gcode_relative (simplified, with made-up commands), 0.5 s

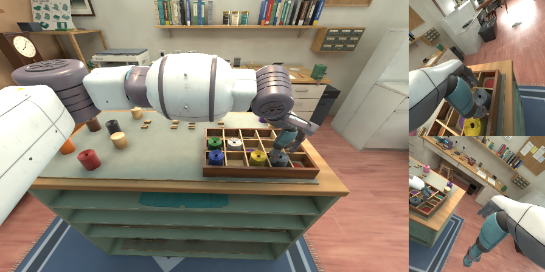R 511 -557 336, 0 0 -100, 100 0 0, 119, tips 21 -14 152, 30 130 154, 6 130 155. L 636 -223 92, 1 -3 -100, -61 79 -3, 66, tips 22 -14 154, 30 -100 154, 5 -101 155. Base. Head 4 38. Camera 261 6 433, 79 6 -61, 7 -100 0

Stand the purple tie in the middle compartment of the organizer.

T2 G91 G1 X108.4 Y-11.7 Z19.0 A0.1 B0.1 C3.4 S68.3
T2 M100 (thumb) -1.1 -0.7 0.0
